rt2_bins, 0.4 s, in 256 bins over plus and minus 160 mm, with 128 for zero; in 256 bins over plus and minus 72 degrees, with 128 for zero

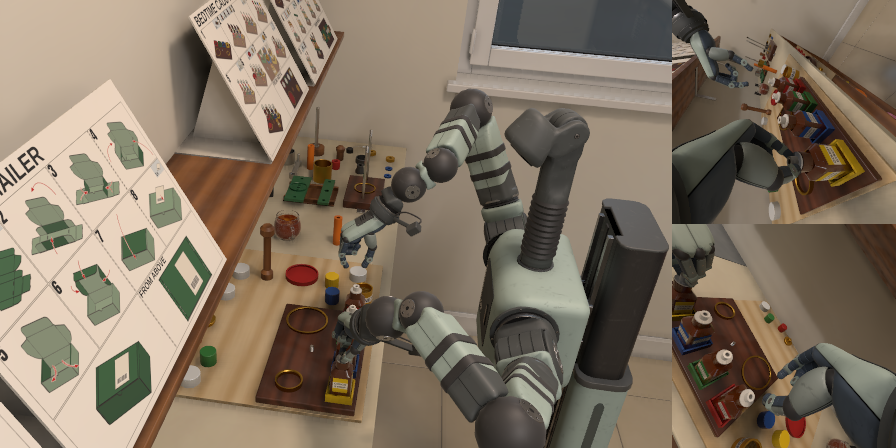R 399 -36 181, 0 1 -100, 97 26 0, 15, tips 13 20 104, 13 58 105, 5 37 62, -8 34 55. L 392 181 124, 33 3 -94, -26 96 -6, 2, tips 12 -29 104, 13 -50 105, 6 -38 53, -8 -36 48. Base. Camera 321 1165 977, 9 -86 -51, -99 -14 6

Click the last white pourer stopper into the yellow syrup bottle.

0 128 128 128 128 128 128 207 128 128 128 128 128 128 128 128 128 128 128 128 128 128 125 128 128 128 255 128 128 128 128 128 128 128 128 128 128 128 128 128 128 128
